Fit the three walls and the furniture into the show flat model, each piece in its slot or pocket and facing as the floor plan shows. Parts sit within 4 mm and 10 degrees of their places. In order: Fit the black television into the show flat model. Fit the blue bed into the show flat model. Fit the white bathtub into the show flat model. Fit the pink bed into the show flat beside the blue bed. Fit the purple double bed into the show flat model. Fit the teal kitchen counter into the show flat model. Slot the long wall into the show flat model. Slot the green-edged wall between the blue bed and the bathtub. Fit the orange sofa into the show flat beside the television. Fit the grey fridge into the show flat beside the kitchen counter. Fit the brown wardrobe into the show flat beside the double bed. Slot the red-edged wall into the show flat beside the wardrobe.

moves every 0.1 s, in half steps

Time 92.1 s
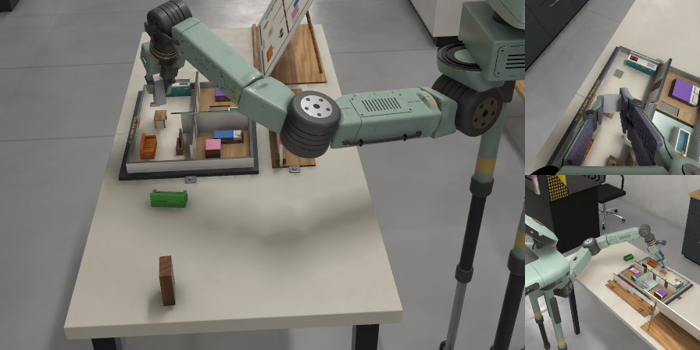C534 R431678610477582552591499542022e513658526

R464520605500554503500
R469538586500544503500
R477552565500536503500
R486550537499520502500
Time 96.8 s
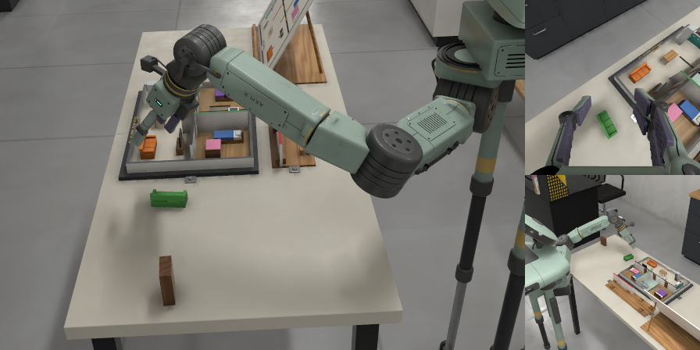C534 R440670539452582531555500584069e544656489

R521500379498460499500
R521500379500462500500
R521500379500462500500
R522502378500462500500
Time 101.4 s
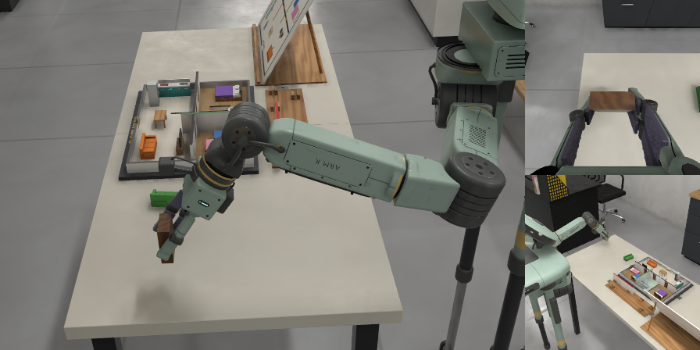C534 R453683475443582497495501600049e574661475

R508470615500530500500
R509486617500532500500
R507496619501534498500e476510505
R507500624503538500500
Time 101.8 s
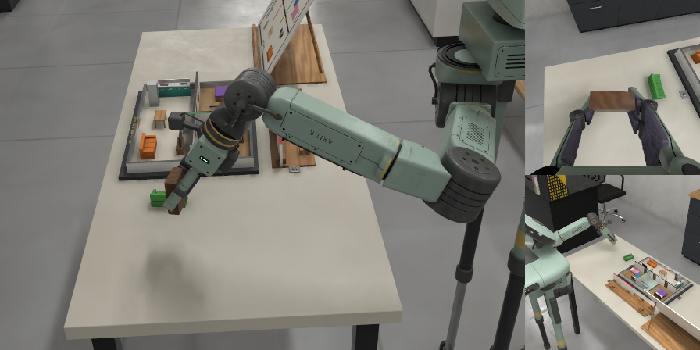C534 R455677504444582511521501598049e571660476

R506502621503538500500
R509500620501538498500
R511502621500540500500
R510502619500540500500
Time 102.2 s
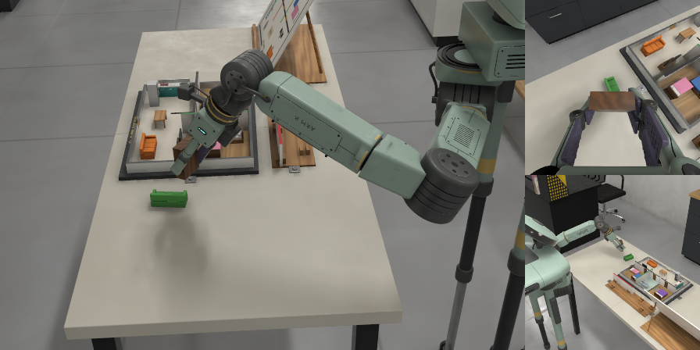C534 R457678530450582527549501587049e563662478

R507500619503540500500
R507500619503542500500
R509500623500542500500
R511500621500540500500
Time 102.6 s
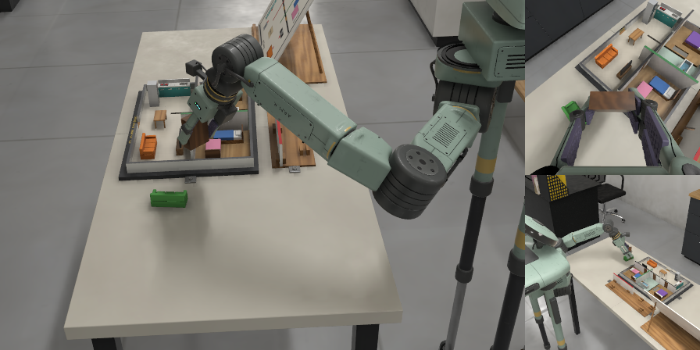C534 R459678557461582542573500568049e551662483

R511500621500540500500
R510500619502540501500
R509498620502538501500
R509500617501536498500
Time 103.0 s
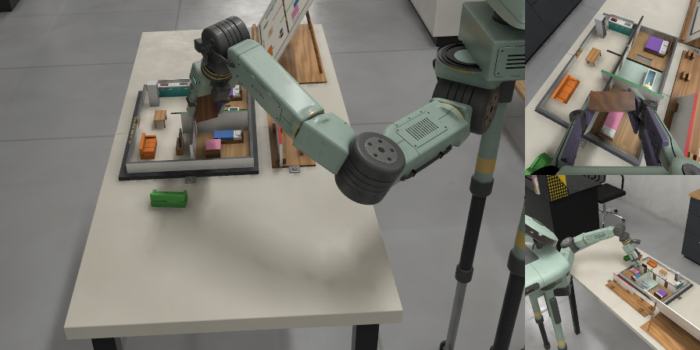C534 R461678584476582551590500543049e536662494

R509502617500534500500
R509506617502532501500
R510514619502530501500
R510528611500528500500
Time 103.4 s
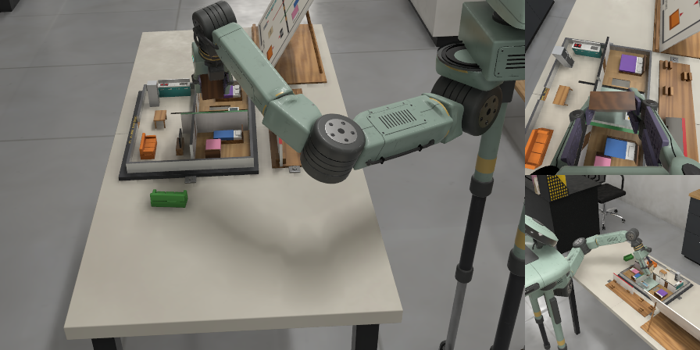C534 R463679610489582556598500519049e522662509

R507552592500524500500
R505568565502518501500
R503562537502510501500
R502544511
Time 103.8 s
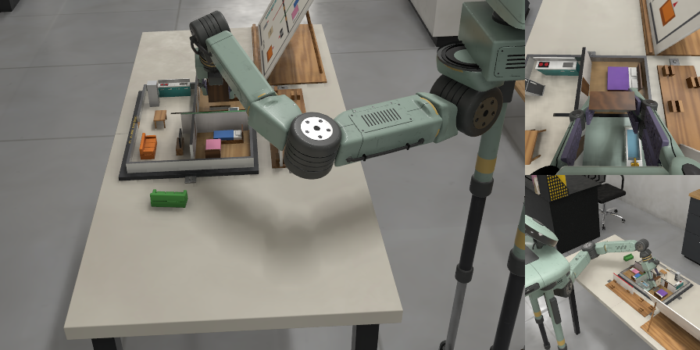C534 R465692625497582557600500505049e515668519

R500522500
R500506497
hold
hold
R500500500
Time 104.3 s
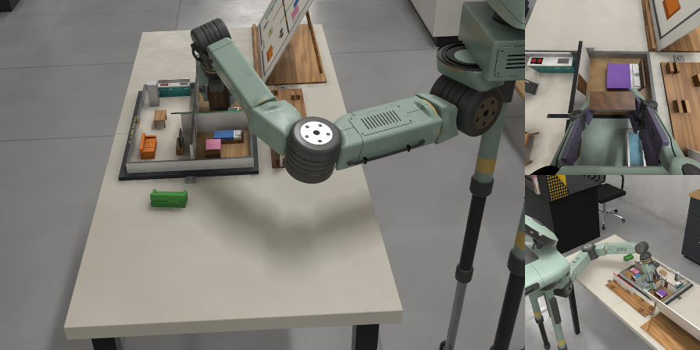C534 R465695625497582557600500505049e516669519

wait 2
R500502500502500501500
R500504500
R501506498
R501508498
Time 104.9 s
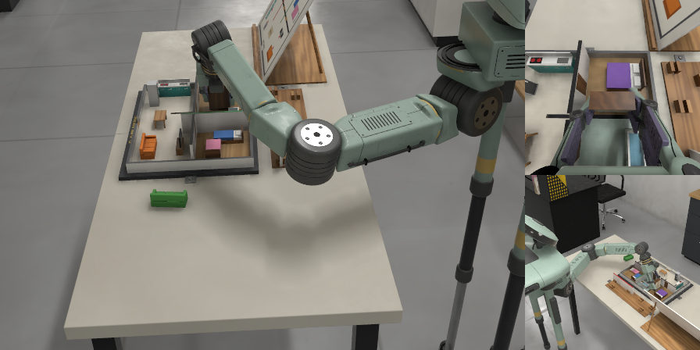C534 R465696625497582557600500505049e516670518

R500510500
R500510500
hold
hold
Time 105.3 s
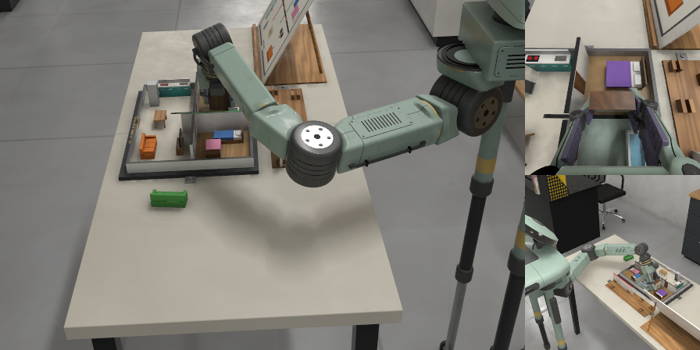C534 R465697625497582558600501505049e516671518

R500504500500500500500
hold
hold
R500504500500500500513
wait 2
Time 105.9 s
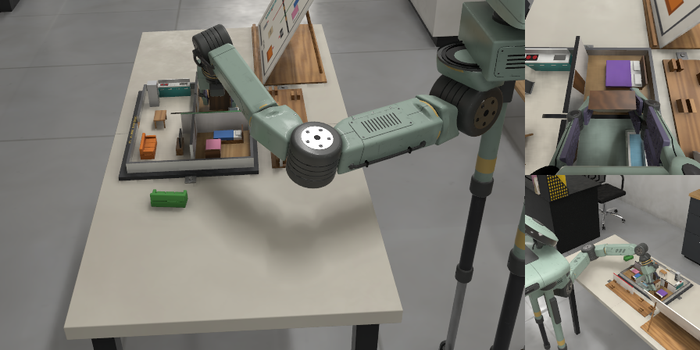C534 R465698625497582558600500505057e516671518

hold
hold
hold
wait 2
R500478500e495494504
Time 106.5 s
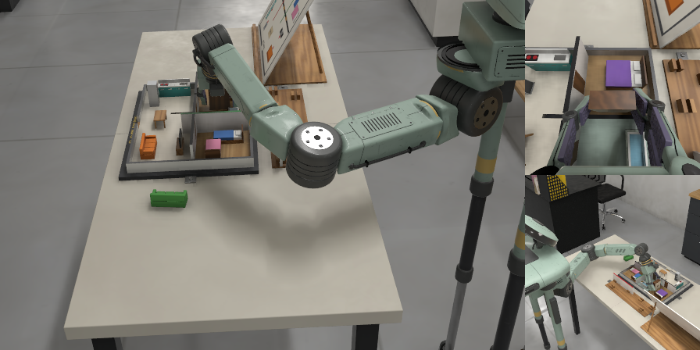C534 R465697625497582558600501505063e516671518

R500452500
R500424500
R506408492497500500462
R527428460490500500500
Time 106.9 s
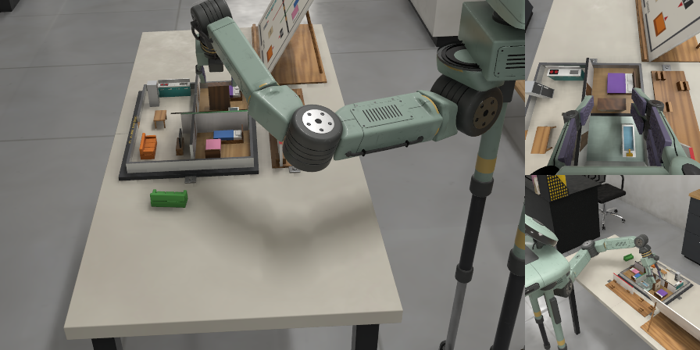C534 R466680623496583556600501505058e515663519

R550460425481500499500
R563484407472500497500
R565494404467502498500
R565500404464502496500
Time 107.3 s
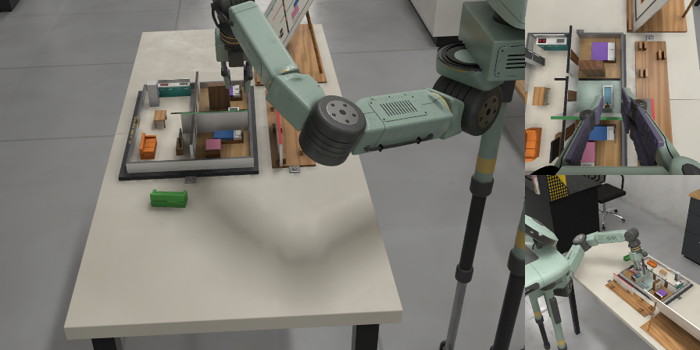C534 R479677603497593538600501505025e523654509

R567502401462500495500
R567506401464500496500
R567510401464500496500
R563520407466500495500
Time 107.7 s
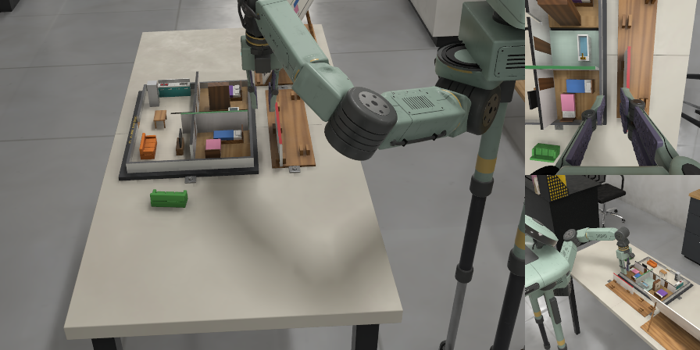C534 R494678582499599512600500505024e534645500

R556532417472502497500
R537540443482502497500e538492471
R518540471491500499500e529482484
R507528490e516484495
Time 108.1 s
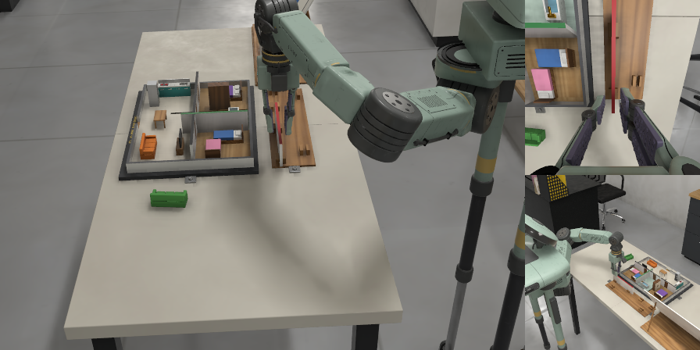C534 R501686572500600500600500504024e543642493

R502510497498500499500
hold
hold
hold
R500512500
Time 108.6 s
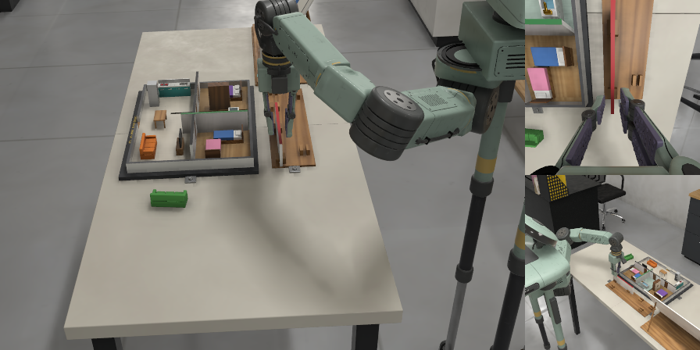C534 R501686571500600500600500504024e544641493

R500526500
R500538500
R500542500
R500536500
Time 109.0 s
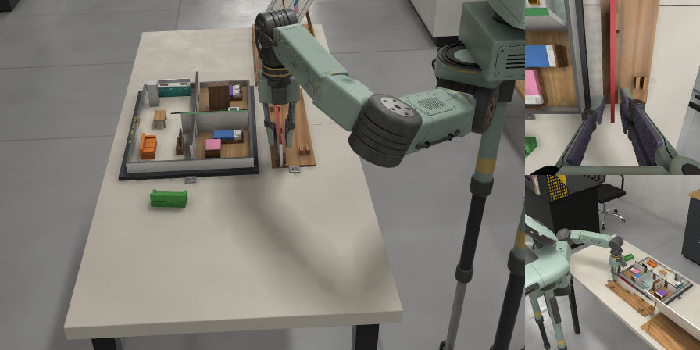C534 R501693571500600500600500504025e543645492

R500524500
R500512500
hold
hold
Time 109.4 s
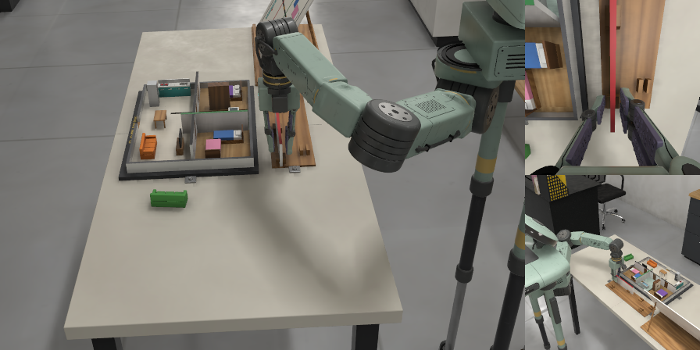C534 R501697571500600500600500504024e543646492

R500500500498500499476
hold
R500500500500500500500
hold
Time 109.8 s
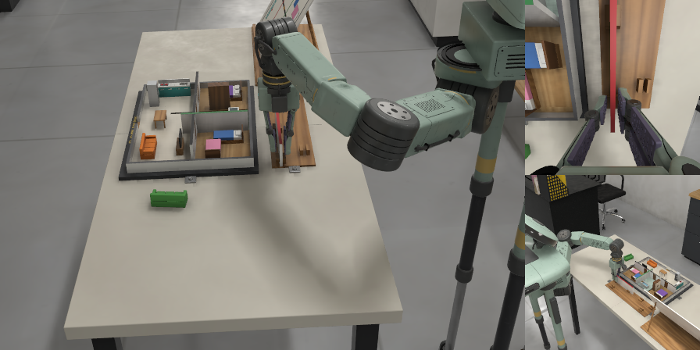C534 R501697571501600499600499504013e543646492

hold
hold
hold
hold
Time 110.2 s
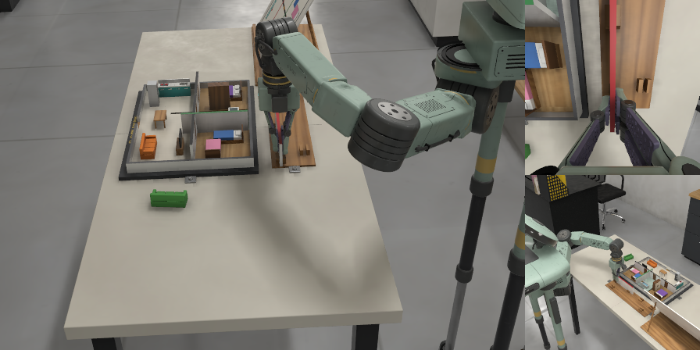C534 R501697571501600500600499504006e543646492

hold
hold
R499476502
R494450505500502500500
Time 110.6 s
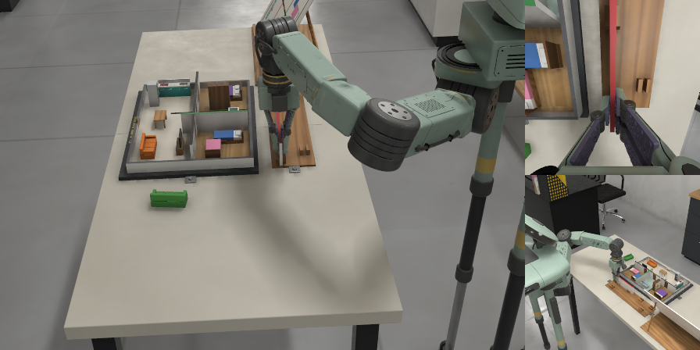C534 R501695572501600500600499504005e543645493

R476428520500518500500
R455418539500538500500
R433436558500554500500
R418458572500566500500
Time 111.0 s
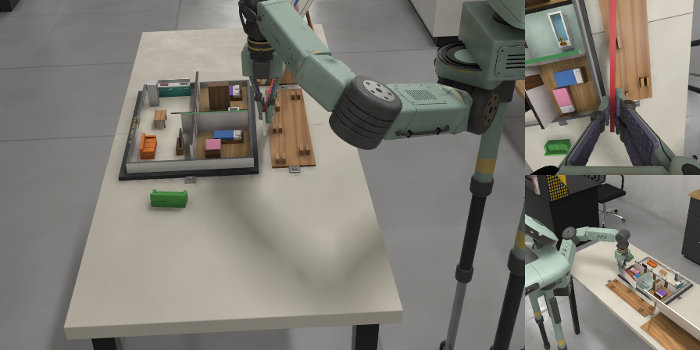C534 R492680579501600500598499479005e534640503

R411480579502576501500
R408494579500580503500
R408500579500582503500e442504596
R407502581500582503500e454490600
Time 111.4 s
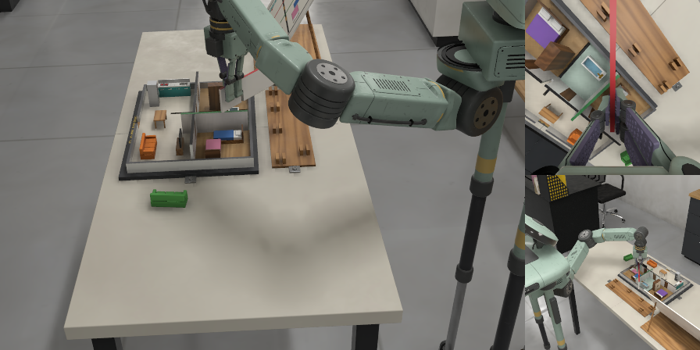C534 R472677596502600499569498428005e518642524

R409502577502578504500e460496602
R409502577502574504500
R410506576500566503500
R421510568500554503500
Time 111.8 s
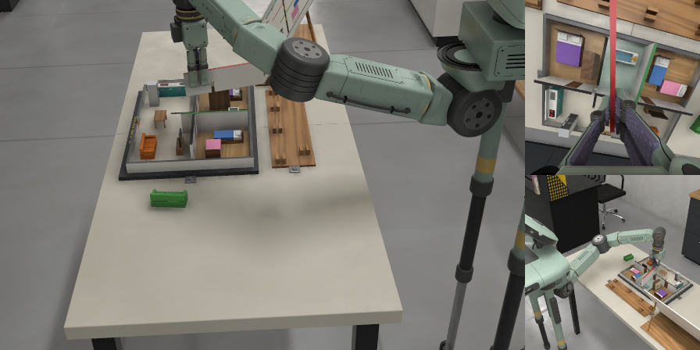C534 R453677613502600500521499402005e510642549

R443514548500534503500
R467518525500516503500
R485514511500506503500
R496506502500502503500
